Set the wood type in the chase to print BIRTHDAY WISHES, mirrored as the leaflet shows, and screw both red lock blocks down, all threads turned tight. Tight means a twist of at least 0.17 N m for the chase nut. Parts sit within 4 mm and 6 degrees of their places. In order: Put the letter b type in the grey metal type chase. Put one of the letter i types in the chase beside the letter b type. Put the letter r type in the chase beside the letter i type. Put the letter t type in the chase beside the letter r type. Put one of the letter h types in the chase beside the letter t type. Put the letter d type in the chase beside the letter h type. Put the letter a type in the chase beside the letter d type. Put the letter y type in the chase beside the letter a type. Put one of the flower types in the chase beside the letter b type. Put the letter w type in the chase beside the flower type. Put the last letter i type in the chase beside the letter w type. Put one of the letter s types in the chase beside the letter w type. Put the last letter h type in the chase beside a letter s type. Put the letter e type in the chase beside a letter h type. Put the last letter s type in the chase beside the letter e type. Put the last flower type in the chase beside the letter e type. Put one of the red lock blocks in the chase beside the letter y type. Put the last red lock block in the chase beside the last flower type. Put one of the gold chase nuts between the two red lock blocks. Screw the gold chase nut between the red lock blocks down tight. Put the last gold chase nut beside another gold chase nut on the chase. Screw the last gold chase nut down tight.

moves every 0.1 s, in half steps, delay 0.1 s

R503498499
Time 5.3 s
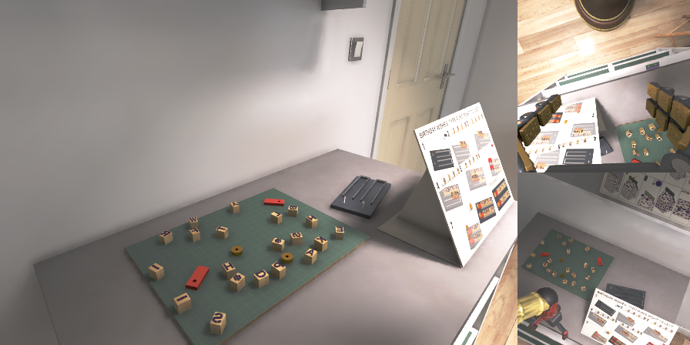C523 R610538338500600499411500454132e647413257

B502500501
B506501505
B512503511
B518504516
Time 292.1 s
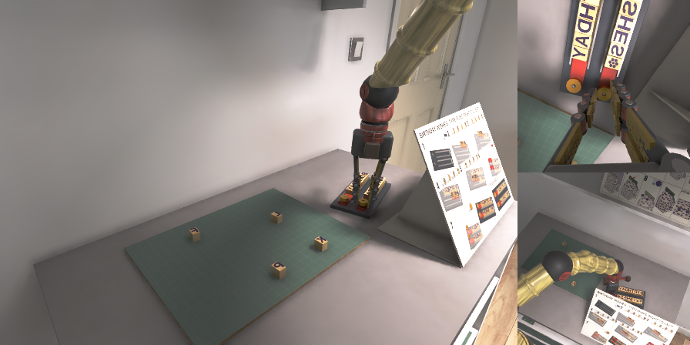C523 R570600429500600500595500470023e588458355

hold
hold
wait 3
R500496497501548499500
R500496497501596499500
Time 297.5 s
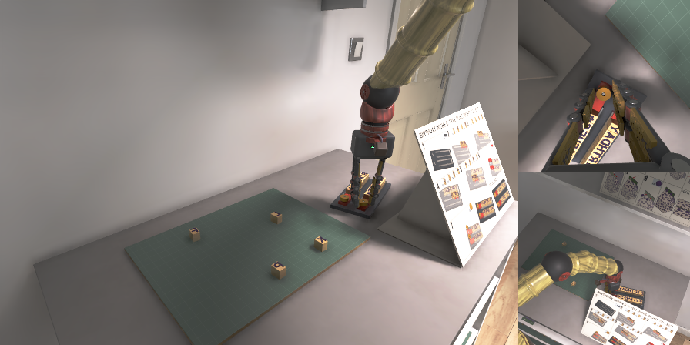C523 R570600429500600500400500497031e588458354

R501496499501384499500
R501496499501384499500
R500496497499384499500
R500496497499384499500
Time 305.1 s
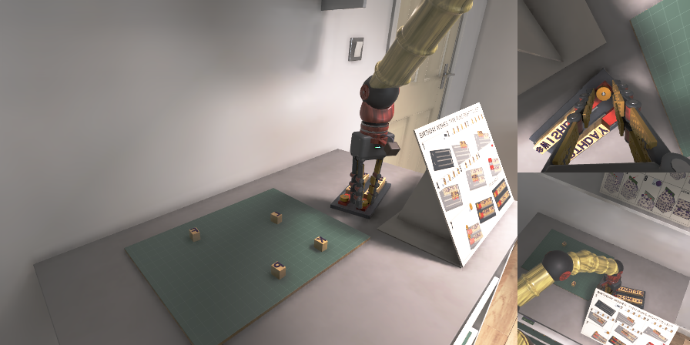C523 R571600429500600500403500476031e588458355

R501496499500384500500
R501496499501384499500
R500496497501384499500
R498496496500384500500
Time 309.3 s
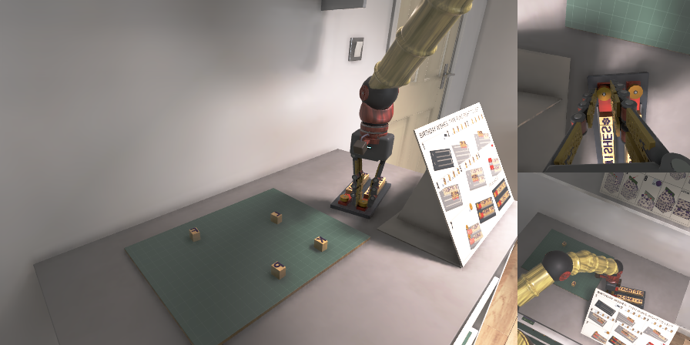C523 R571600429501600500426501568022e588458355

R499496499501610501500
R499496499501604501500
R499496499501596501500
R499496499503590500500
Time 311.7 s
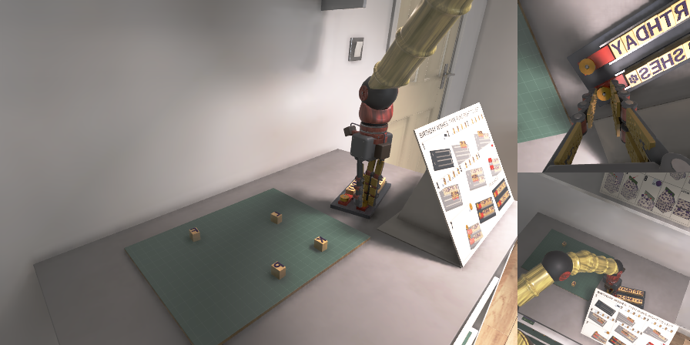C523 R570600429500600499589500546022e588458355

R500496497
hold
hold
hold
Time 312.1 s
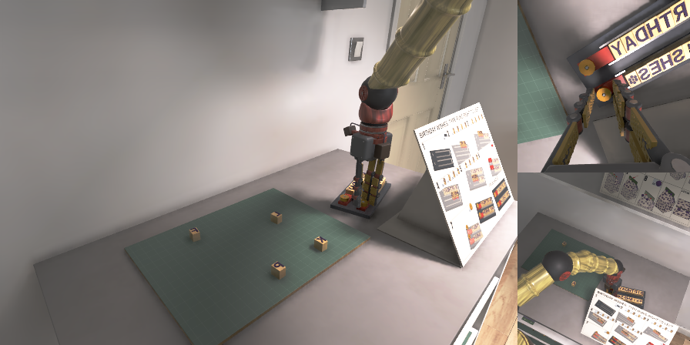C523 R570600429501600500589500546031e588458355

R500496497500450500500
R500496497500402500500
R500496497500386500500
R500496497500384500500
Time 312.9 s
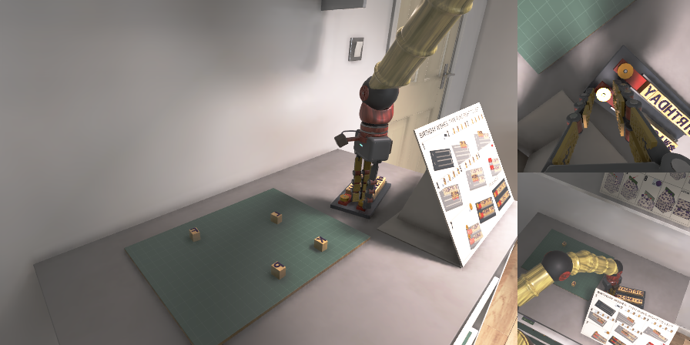C523 R571600429500600500476500597031e588458354

R500496497500384500500
R500496497500384500500
R501496499500384500500
R501496499500384500500
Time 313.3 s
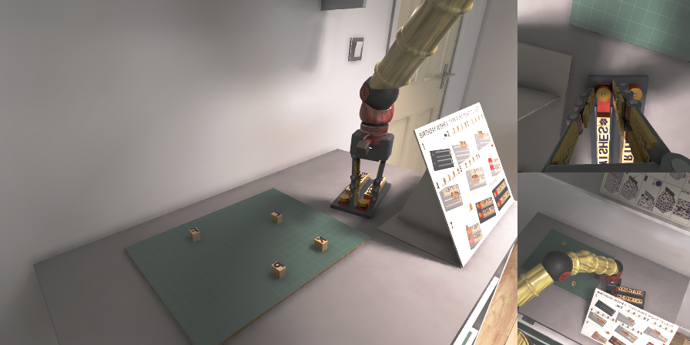C523 R570600429500600500415500553031e588458354

R500496497500384500500
R500496497499384499500
R500496497499384499500
R500496497500384500500
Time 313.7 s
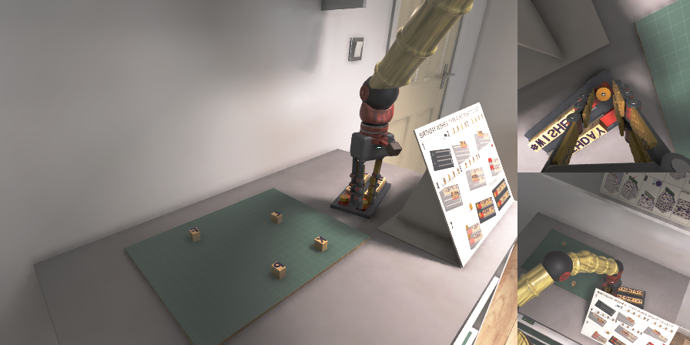C523 R570600429500600500409500459031e588458355

R500496497500382500500
R501496499500382500500
R501496499500384500500
R500496497500384500500
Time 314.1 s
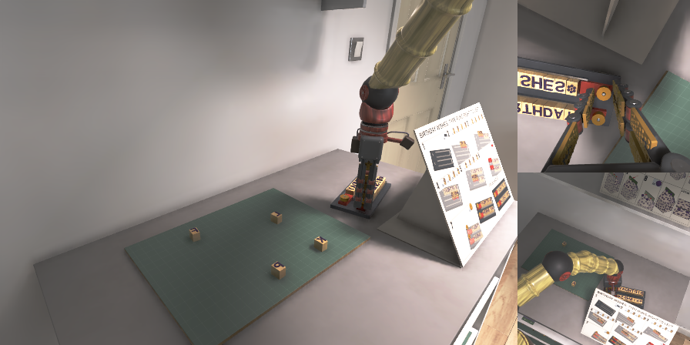C523 R571600429500600499473499404031e588458355

R500496497500384500500
R500496497500384500500
R500496497500384500500
R500496497500392500484
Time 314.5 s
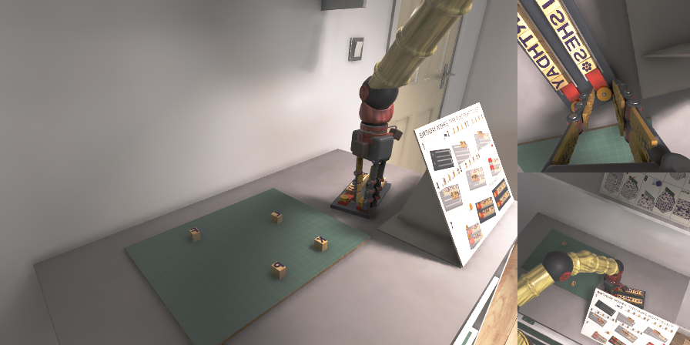C523 R570600429500600499547499412031e588459355

R500496497500432500500
hold
hold
R500496497501500501500
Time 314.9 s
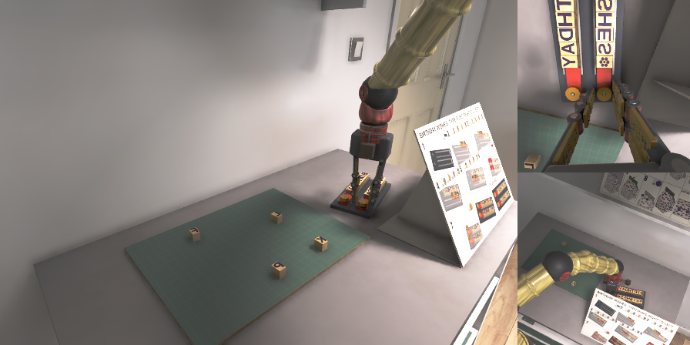C523 R570600429500600499585499447028e588459355

hold
hold
hold
hold
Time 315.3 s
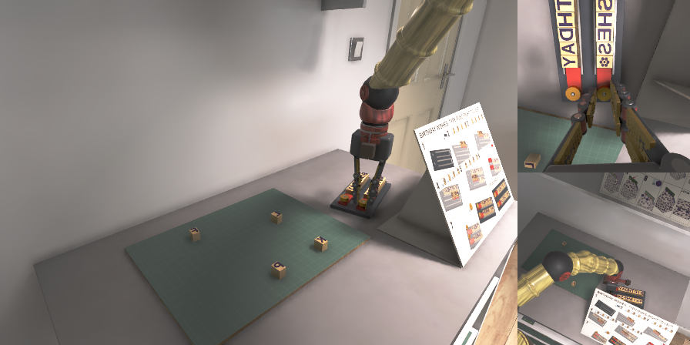C523 R570600429500600500585500447023e588458355

R500496497500500500490
hold
hold
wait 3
R500496497500546500500
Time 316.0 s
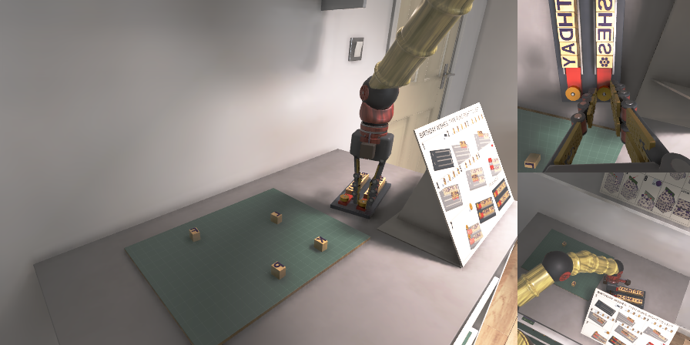C523 R570600429500600500585500447022e588458355

R500496497500590500500
R500496497500608500500
R498496496500610500500
R500496497500612500500
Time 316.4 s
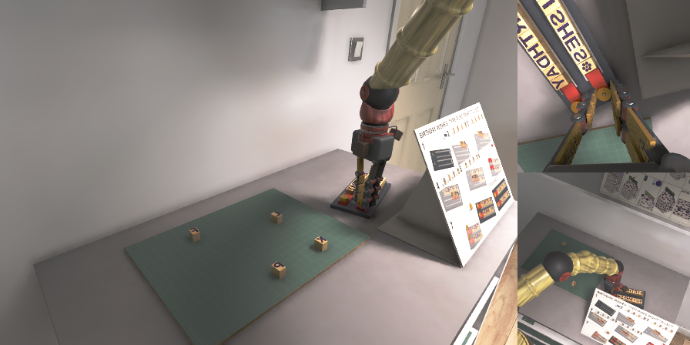C523 R570600429500600500538500407023e588458355

R500496497501612501500
R500496497501610501500
R499496499500610500500
R500496497500610500500
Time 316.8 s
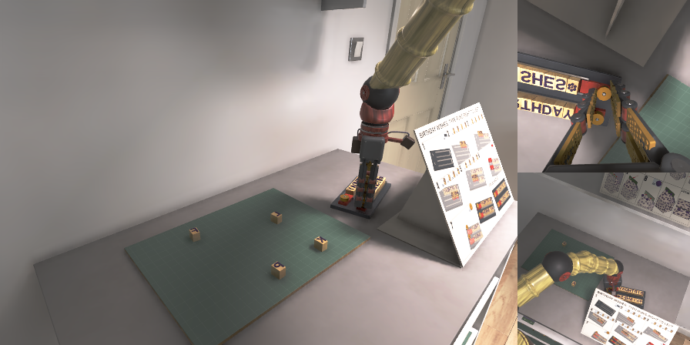C523 R571600429500600500458500409023e588458355

R498496496501610501500
R497496497501610501500
R499496499501610501500
R498496496500610503500
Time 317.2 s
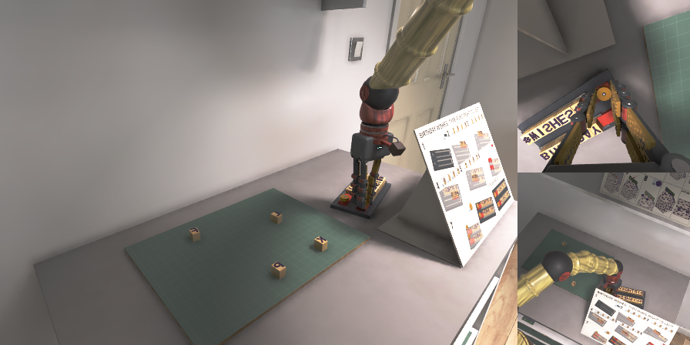C523 R571600429500600500405500468023e588458354

R498496496501610501500
R499496499500610500500
R500496500501610501500
R499496499501610501500
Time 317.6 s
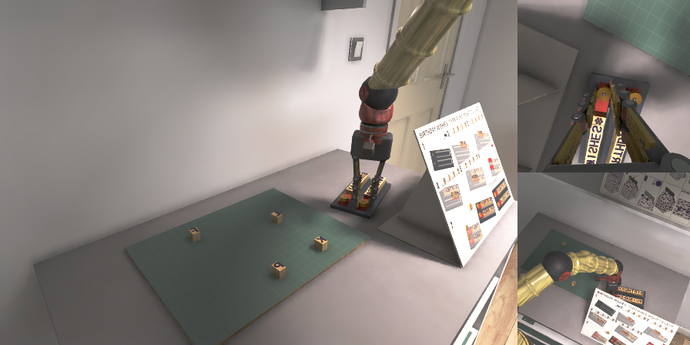C523 R571600429501600499412501547023e588459355

R499496499501608501500
R500496500501602501500
R501496499501598501500
R499496499501592501500
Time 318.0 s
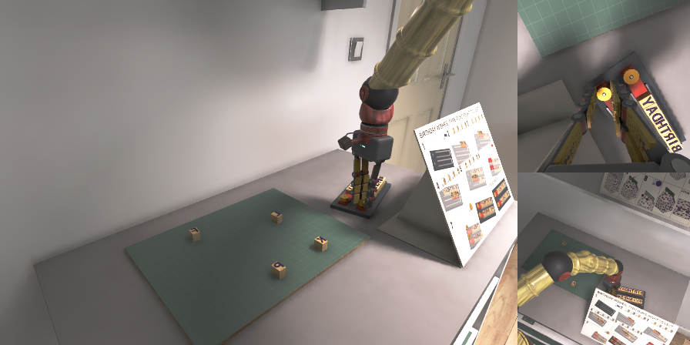C523 R571600429500600500470500595023e588459355

R499496499503586500500
R501496499503576500500
R501496499500564500500
R500496497500556500500
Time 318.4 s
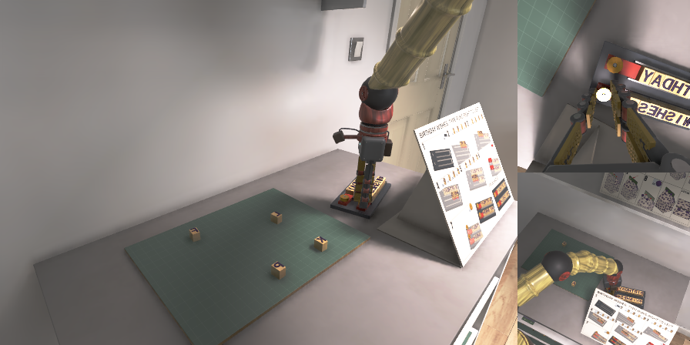C523 R570600429500600500523500597024e588458354

R499496499501544501500
R500496500501526501500
hold
hold
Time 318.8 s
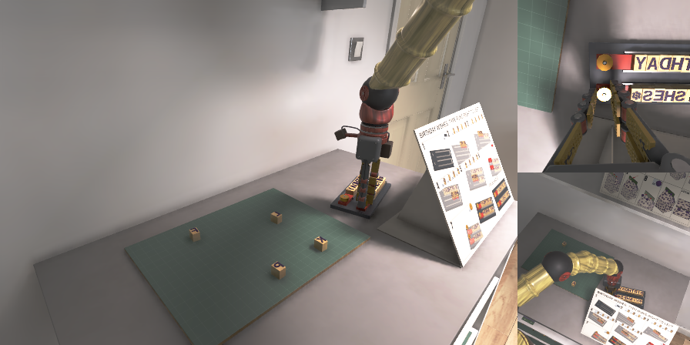C523 R570600429500600499553501585022e588459355

R501496499501516499500
R501496499501530499500
R501496499500534500500
R501496499501532501500
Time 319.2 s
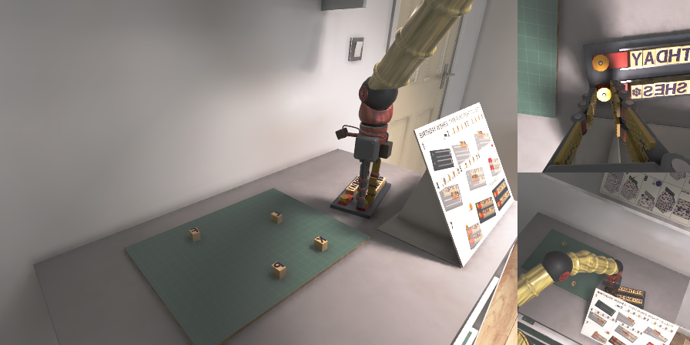C523 R570600429500600500565500576022e588459355

R501496499501520501500
hold
hold
R500496497501500499512
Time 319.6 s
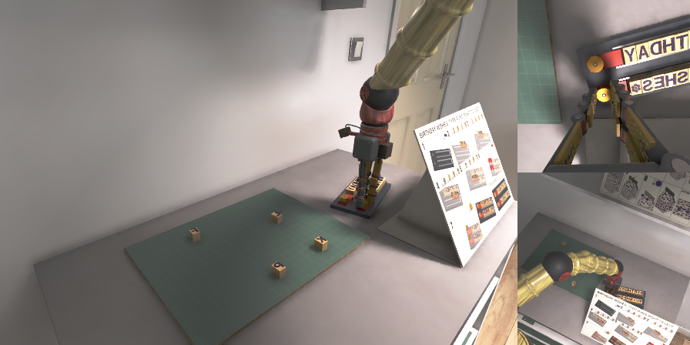C523 R570600429499600500573500568022e588459355

hold
hold
hold
hold
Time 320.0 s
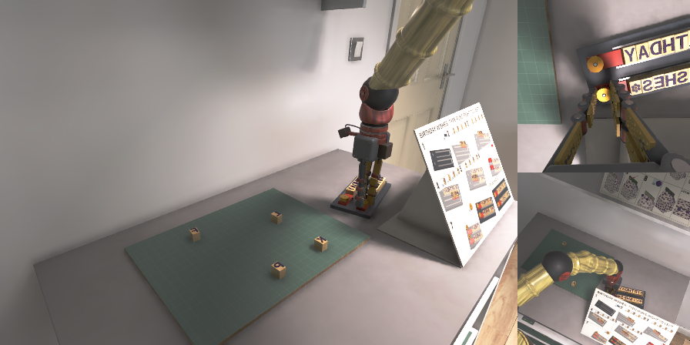C523 R570600429500600500573500568023e588459354

hold
hold
hold
Re495504514
hold
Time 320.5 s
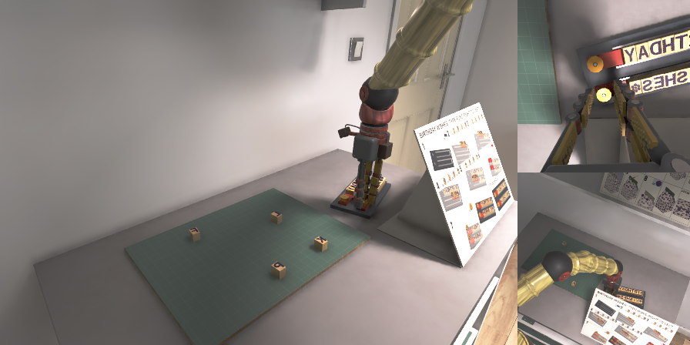C523 R570600429500600500573500568034e588458354

R501496496
hold
hold
R501484499
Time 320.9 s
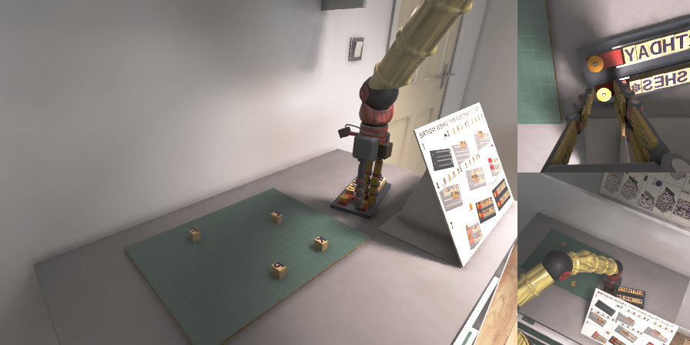C523 R570600429500600500573500568034e588458355

R501472499500500500540
R503452503500500500540
R506438508500500500540
R512424522500500500540
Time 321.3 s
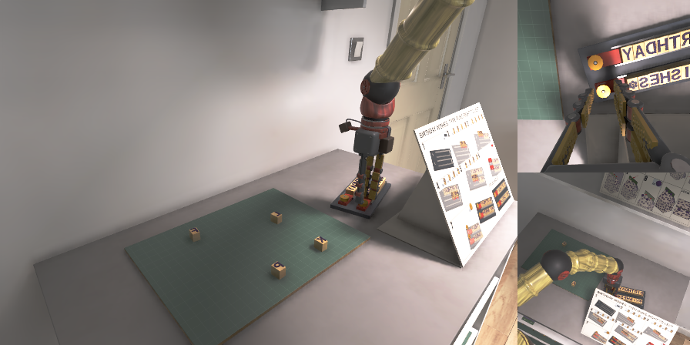C523 R571597429500600500573500568034e588455353

R520418535499500499540
R527414550499500499540
R532420557500500500540
R530428556500500500540
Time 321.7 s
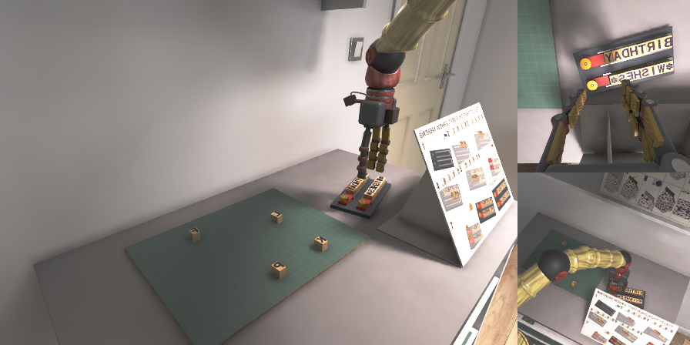C523 R575579437500600500573500568065e591450352

R526438546500502500540
R517456532500500500537
R511472518
R504486507
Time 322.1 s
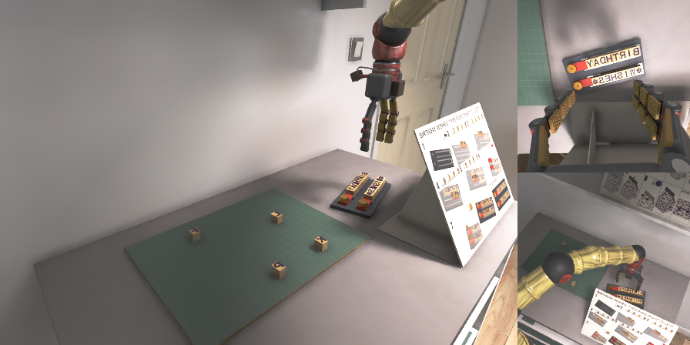C523 R580566448500600500573500568101e595451354

hold
hold
hold
hold
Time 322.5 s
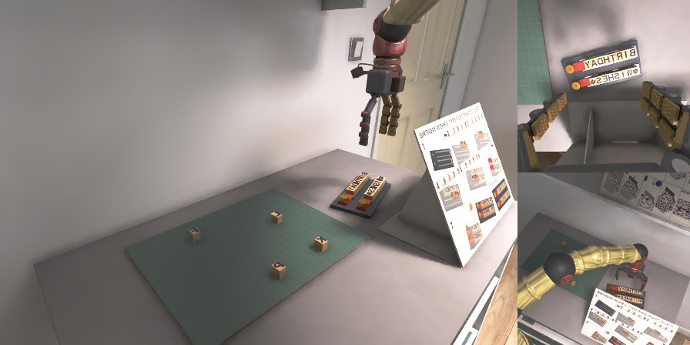C523 R580565449500600500573500568120e595451355

hold
hold
hold
hold
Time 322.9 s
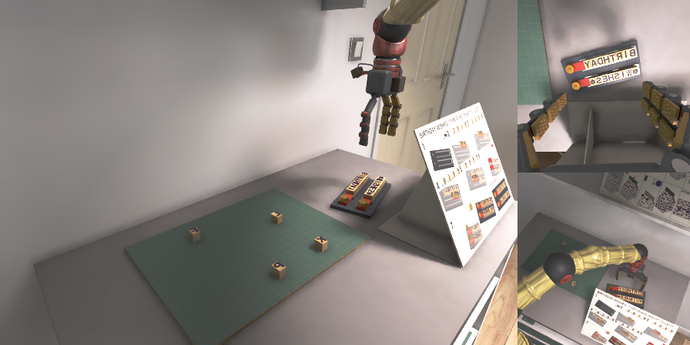C523 R580565449500600500573500568120e595451355

hold
hold
hold
hold
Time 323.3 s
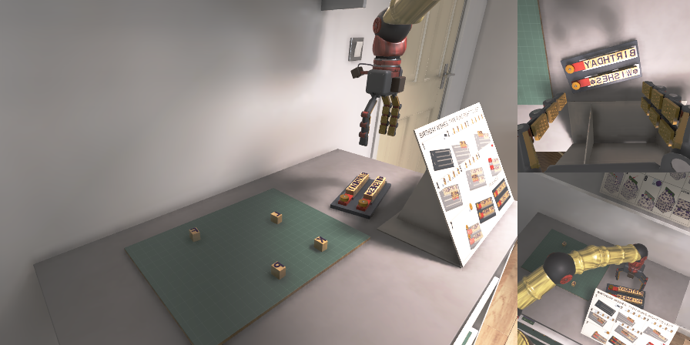C523 R580565449500600500573500568120e595451355

done
